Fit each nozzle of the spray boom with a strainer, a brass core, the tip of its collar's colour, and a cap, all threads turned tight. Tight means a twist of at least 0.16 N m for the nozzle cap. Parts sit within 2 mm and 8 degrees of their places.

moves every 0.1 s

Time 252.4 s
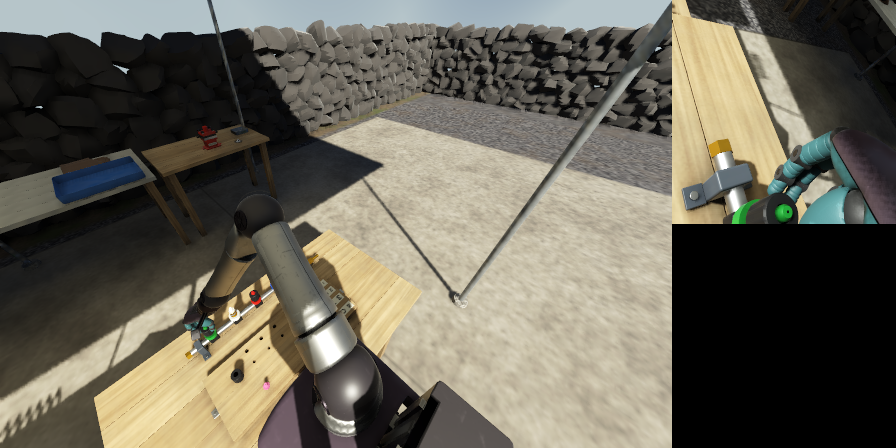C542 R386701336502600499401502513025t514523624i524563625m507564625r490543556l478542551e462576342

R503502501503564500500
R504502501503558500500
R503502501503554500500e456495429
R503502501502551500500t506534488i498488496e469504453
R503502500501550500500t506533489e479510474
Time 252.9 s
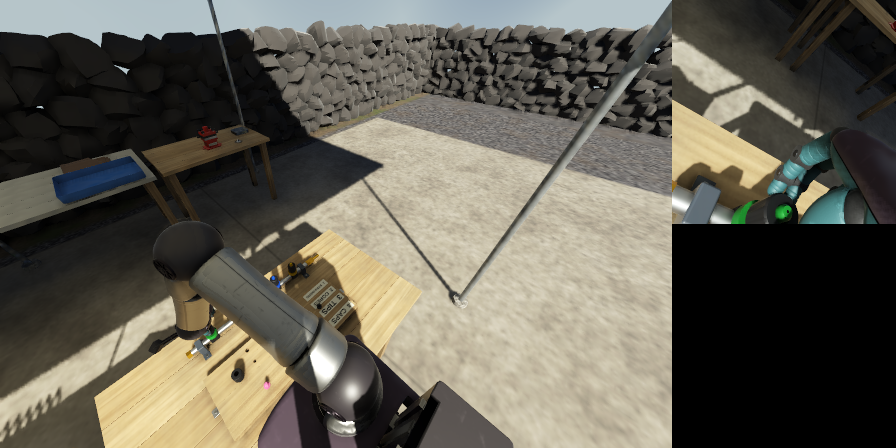C542 R386701337501600501442500581025t514523624i524562625m507564625r490543556l478542551e443569313

R503502500501553500500
R503502500501560500500
R503502498501565499500
R503502498501568499500
R503502497500569499500
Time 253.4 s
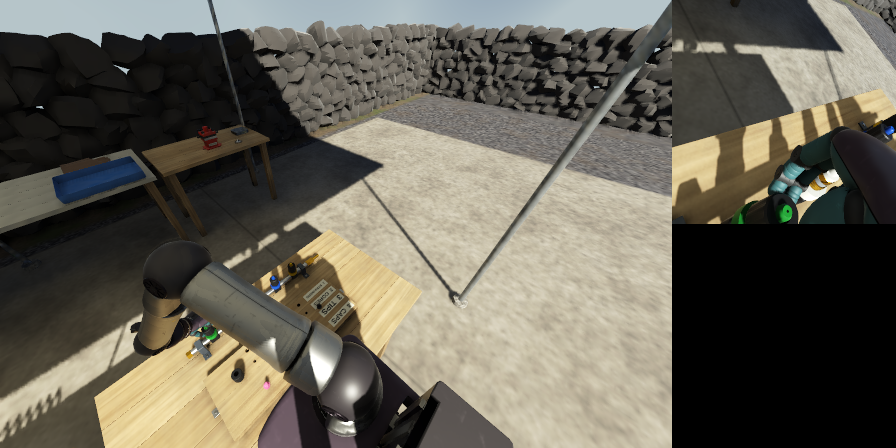C542 R387701337501600501527498596025t514523624i523563625m507564625r490543556l478542551e436578310

R503502497500569500500
R502502497501569500500t507534488
R502503497501569500500
R501503496501569500500
R500503497500569501500e503550531
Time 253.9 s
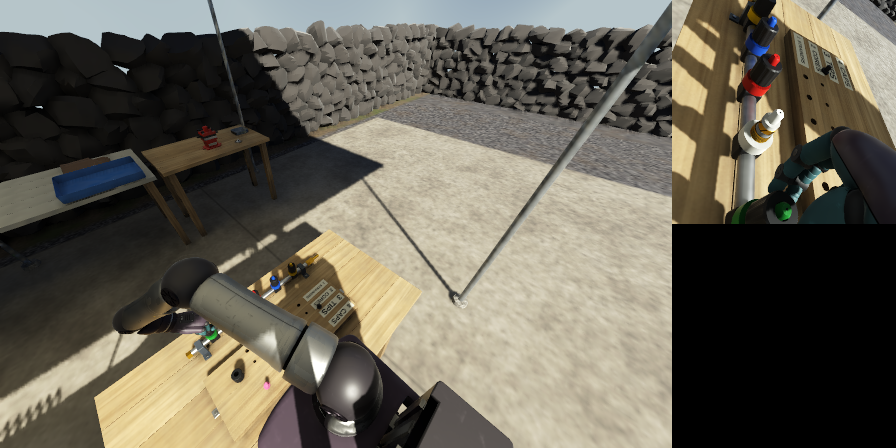C542 R388701337502600502596498528025t516524624i524565625m507565625r490543556l478542551e431595315

R500503497500569501500t505532489m498482492e512549541
R500502498500570501500e521547549
R501503499500570500500t502530490i498484495e528541550
R501503499500570500500e537532552
R501503500501570500500e546524554
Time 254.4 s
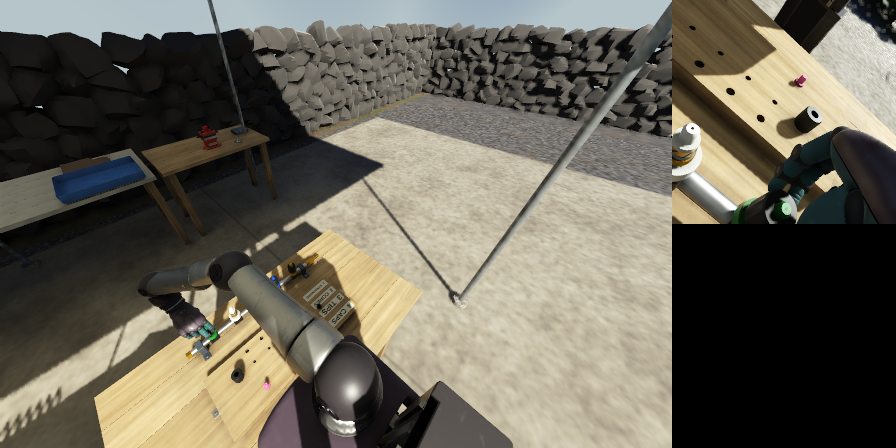C542 R387701336502600501575499434025t519524624i524565625m505564625r490543556l478542551e439612334

R500502500501570501500t499531489m501484493e556519557
R500502500500564501500e558517552
R500501500500553501500
R500501500500537501500
R500501500500521501500
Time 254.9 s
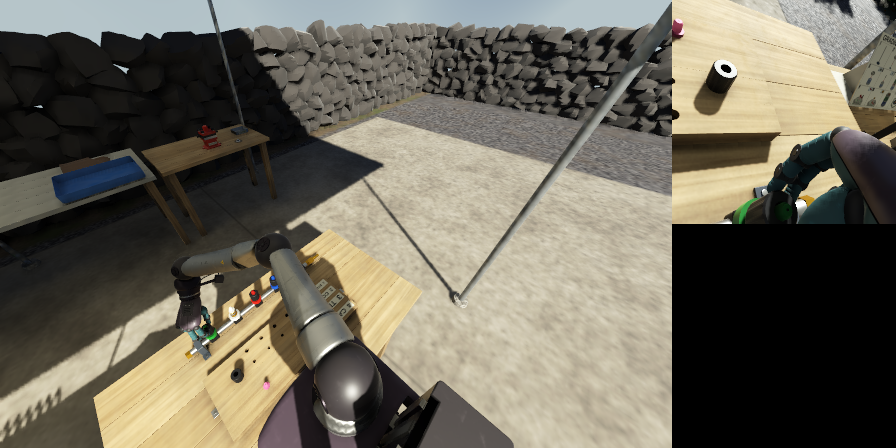C542 R387700336502600501507501400025t516524624i525564625m508565625r490543556l478542551e460615353

Re509505506
hold
hold
hold
R500501500500496500500t501524493i498489497m498486495
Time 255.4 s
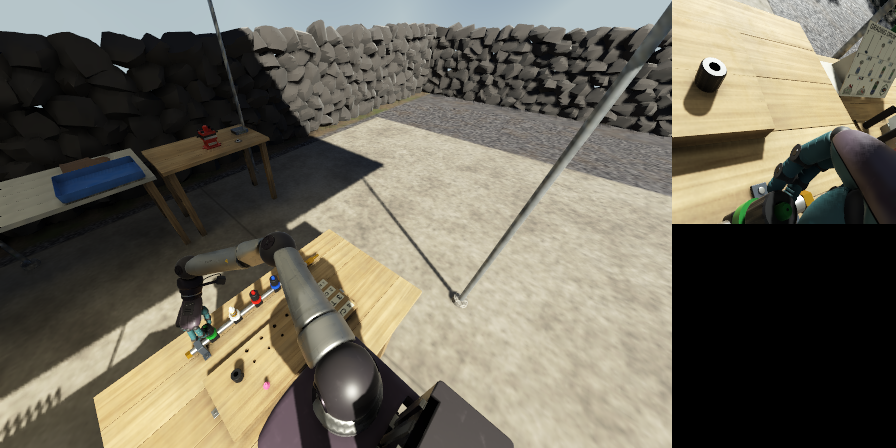C542 R387700336502600500503500400025t516524624i525564625m508565625r490543556l478542551e463616354

R501501501500490500500t500508498i499496499m499495498
R501501501500477500500t500499500i500501500m500501500
R501501501500463500500t500497500i500503500m501503500
R501501501500449500500t500495500i500504500m501505500
R501501500499439499500t499492500i499510500m500511500r500498504l500499504
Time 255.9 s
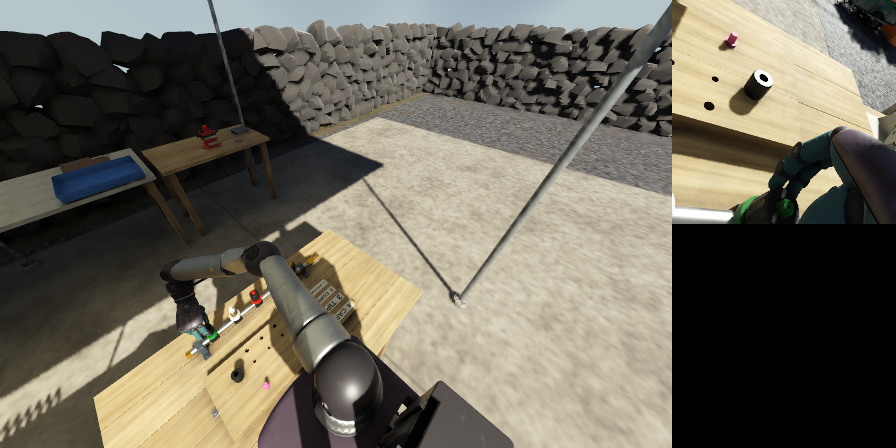C542 R387701336501600501548500412034t516520624i525569626m508570626r490543556l478542551e454618348

R501499499499434499500t499495500i499510499m499511499r500499504l500499503
R501498499499433499500t499499500i499506500m499507500r500498507l501498506
R501498499499432499500i500501500m499501500r500500504l500499503
R501498500499432499500m500498500r500500504
R501499500499432499500r500500502l500500502
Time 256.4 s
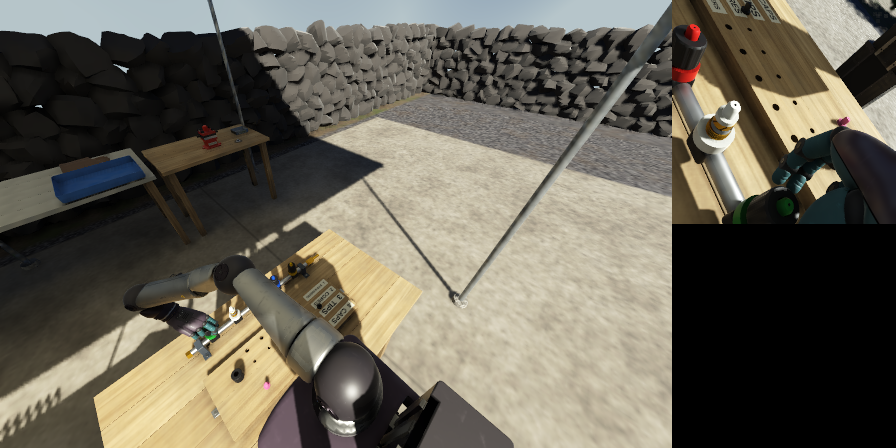C542 R387701336502600500600498492044t515518624i524576625m507577625r490541563l478540556e440617334

R502498500500432499500r500500502
R502499500499433500500m500499500
R502499500499433500500r500499502l500500502
R502499500499433499500
R502499499499432499500l501500501
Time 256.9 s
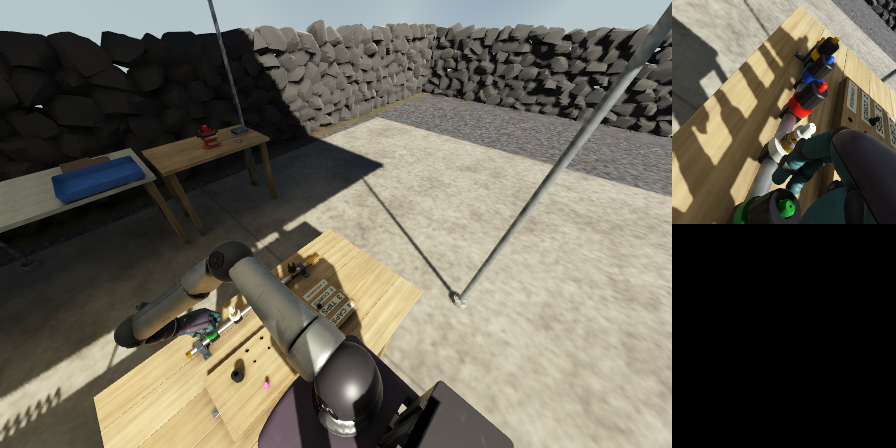C542 R387701336502600501561498579043t515518624i524576625m507576625r490540566l478539559e442603335

R501499499499433499500
R502499499499433500500
R502499499499433500500
R502499499499433500500
R502499499498433500500e538476523
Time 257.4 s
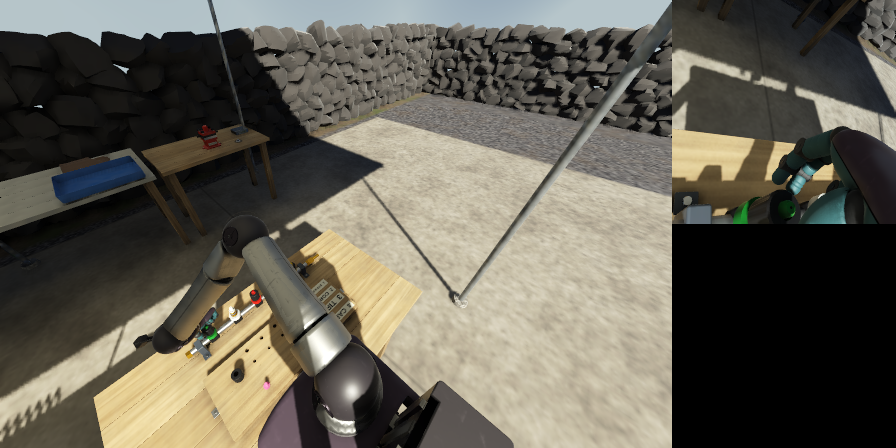C542 R387701336502600501467500594043t515518624i524576625m507576625r490540566l479540559e452589341

R502499499498433500500
R502499500498433500500e541484523
R502499500498433500500
R502499501498433501500
R501498501498433501500
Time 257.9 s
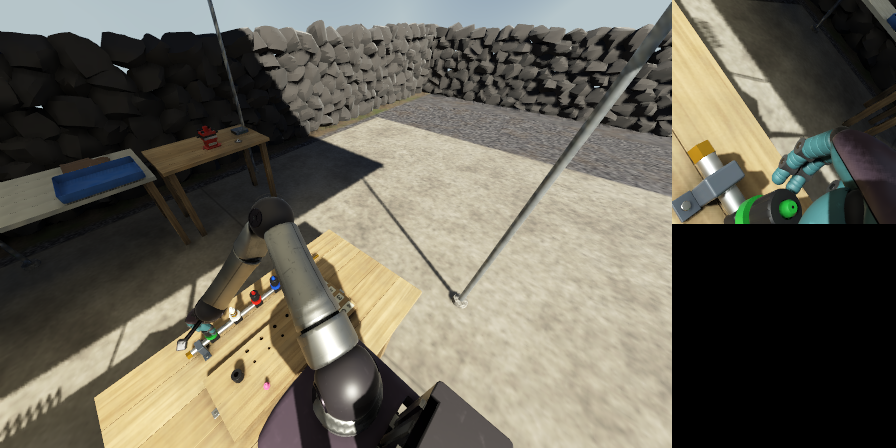C542 R387702336503600501403503523043t515518624i524576625m507576625r490540566l479540559e466582348

R500498501498433501500
R500497501498433501500
R500497501498433500500
R502498502498433500500e474521492
R502499502498433499500
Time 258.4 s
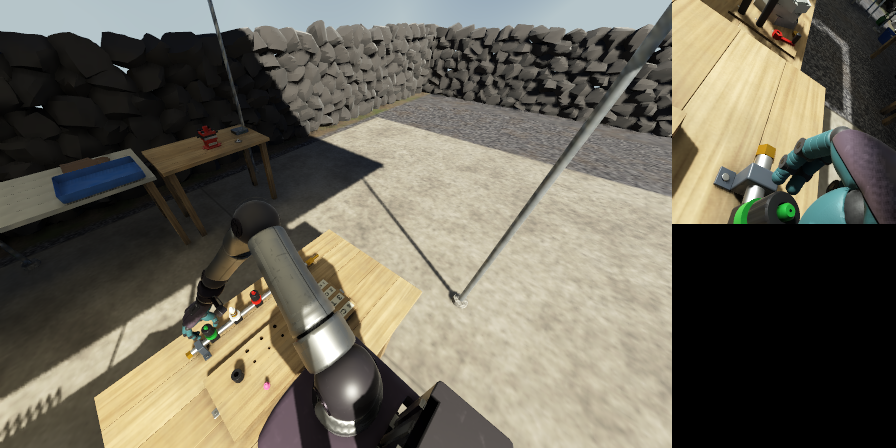C542 R387701335502600501428502431043t515518624i524576625m507576625r490540566l479540559e460580342

R501499502498433499500
R500499501499433499500
R500499501499433500500
R500499501499433500500
R499499501499435499500
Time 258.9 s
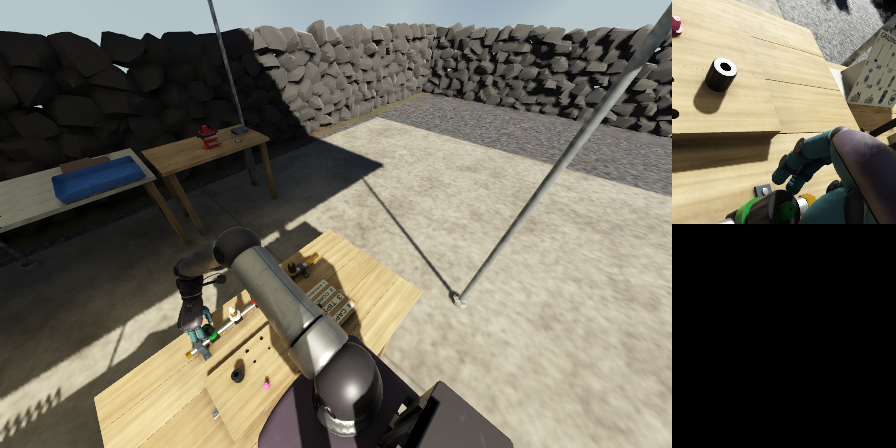C542 R388701336501600501519501402043t515518624i524576625m507576625r490540566l479540559e447596338

R499499500499444499500
R499499499499457499500
R499499499499474499500
hold
R500500500500496500500
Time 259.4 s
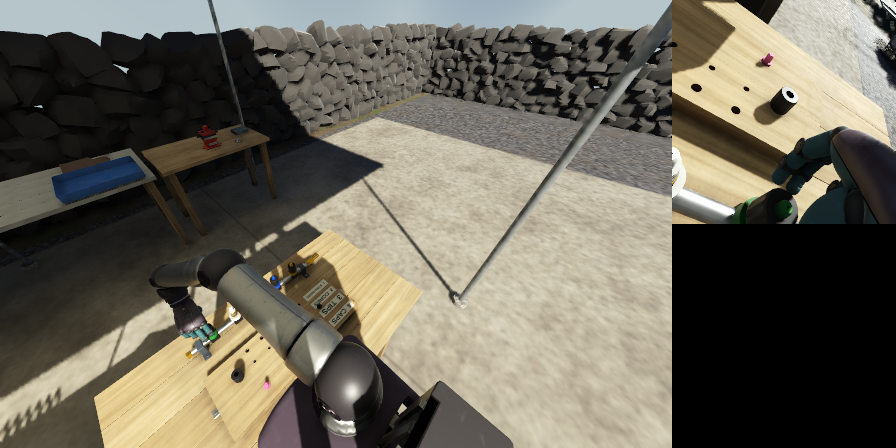C542 R387701336502600500563499422043t515518624i524576625m507576625r490540566l479540559e438605330

hold
R501499500
hold
Rt500505500i500495500m500495500
R501500499
R501500500500502500500i500495500m500495500
R502500500500505500500t500504500i500494500m500495500
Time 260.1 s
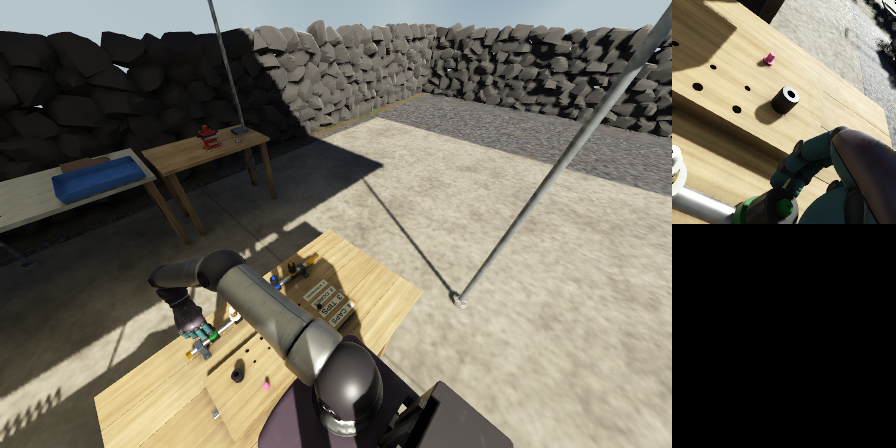C542 R387701336502600501563499422034t515522624i524571625m507571625r490540566l479540559e437606330

R502500500500512500500i500495500m500495500
R502499500501523501500t500504500i500494500m500495500
R501499500501536501500t499500500i500499500m499500500e515484517
R501499500501551501500t501511497i499494498m499495498r500500499l500500499
R501499500501561501500t503523493i498489496m499490495r500500497l500500497
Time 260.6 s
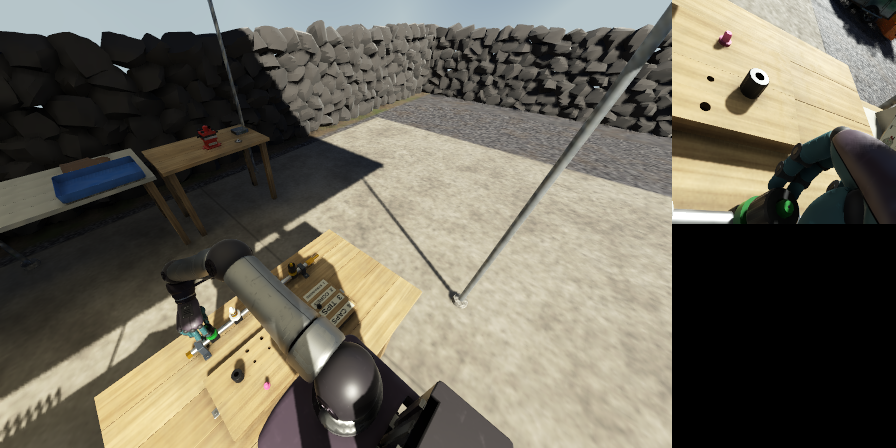C542 R387702336502600501529500404028t514524624i524567626m506567625r490540566l479540559e442601335

R501499500501567501500t504526492i498487496m500488496
R501499500501568501500t503520494i498489497m500492497r500500497
R501498500501568501500t503522494i498488497m500491498r500500497l501500498e533460511
R501498500501568501500t504525492i497487496m500490496l501501498
R501499500501569501500t504529490i497485495m500489495r500500497l500501498
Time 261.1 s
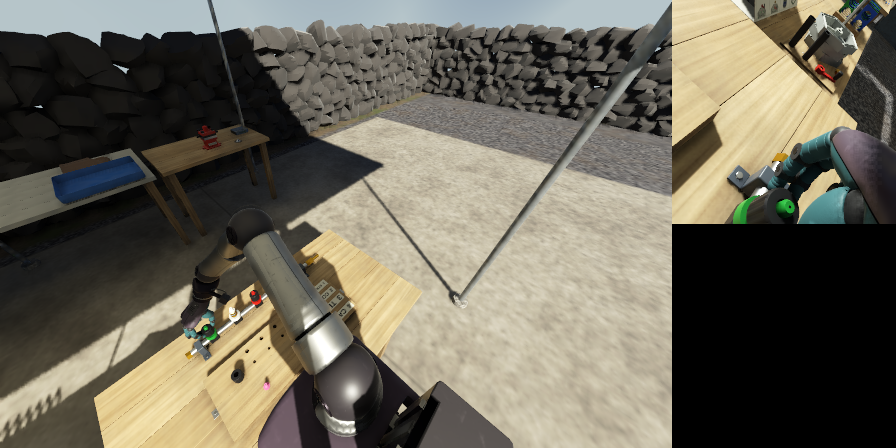C542 R387702336502600501436502423025t514525624i524566625m506565625r491540561l479540555e457584342

R501499500501569501500t505531489m500488495r500500497l500500498
R501499500502568501500l500500498
R502499499502568500500m499489496r499501497l500500498
R502499499502568500500e518520522
R502499499501568500500
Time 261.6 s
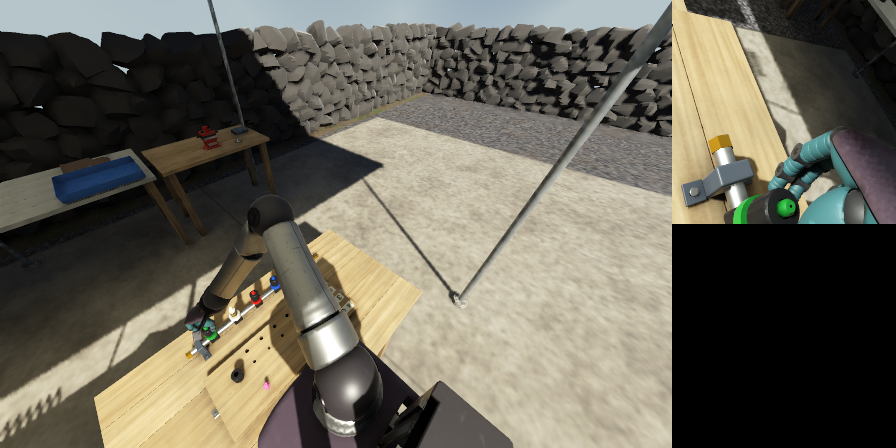C542 R387702336502600500401502514024t514525624i524566625m505565625r490541557l479540552e467581348

R501499499502568500500t505530489r500501499l500501499
R500499499502568500500e467523489
R500499499503568500500
R500499499502568500500m501488495r500502499
R500499499502568500500e459529478
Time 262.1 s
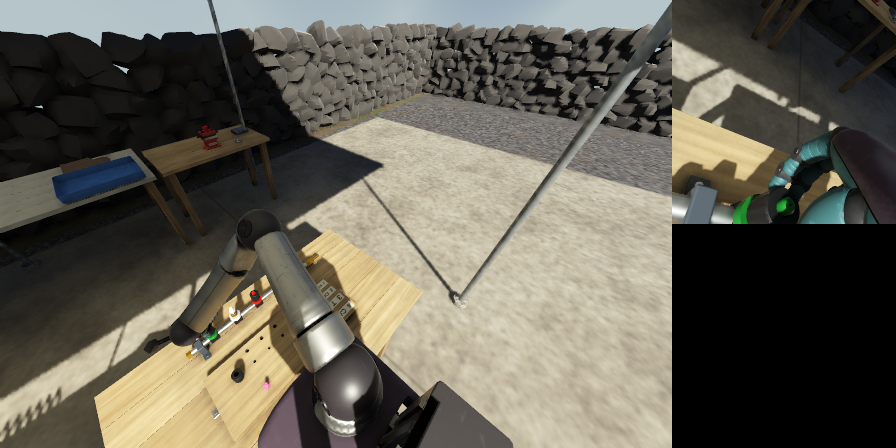C542 R387702336502600500459501591024t515526624i524566625m505565625r490542556l478541551e457590345

R500499499502568500500
R499499499502569500500
R499499499502569500500
R499499499502569500500
R499499500501568500500
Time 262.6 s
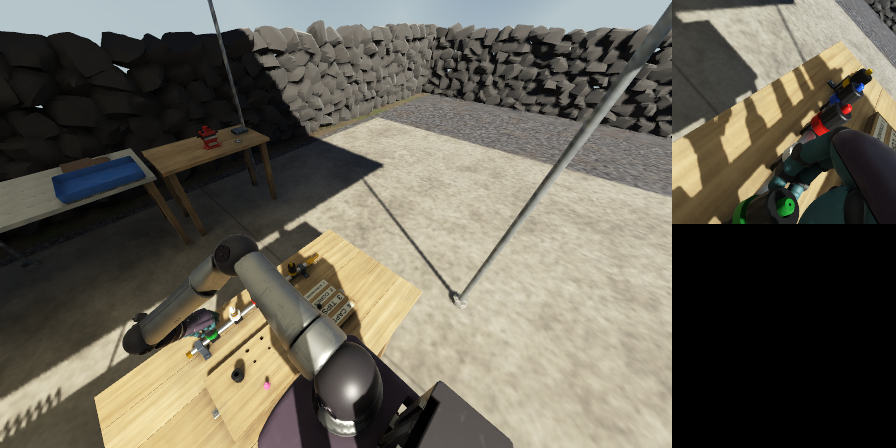C542 R388702336502600501556499583024t515526624i524566625m506565625r490543556l478541551e444603337

R499499500501568500500
R500499500501568500500
R500499500502569500500
R500499500502569500500
R501499501501569500500
